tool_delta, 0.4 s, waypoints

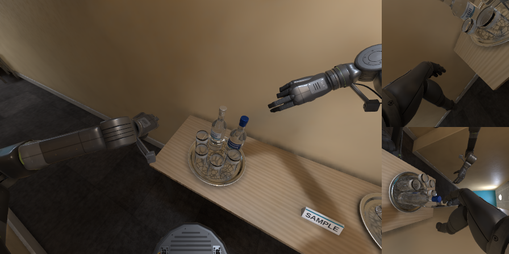R 324 329 407, -23 82 52, -91 0 -41, 56, tips 15 11 124, 23 82 126, 6 83 126, -10 41 66, -21 39 60. L -184 445 371, -40 85 33, -60 3 -80, 92, tips 15 7 124, 21 -100 126, 4 -100 125, -12 -101 122, -28 -100 104. Base. Head 0 47. Camera 700, 0 74 67, 100 0 0

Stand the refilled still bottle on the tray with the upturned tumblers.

R542454492505499507501t500499500i500500500m500500500r500500499l499500500 L498502501499492502499t500500500m500500500r500500500l500500500 B500501500 E500500
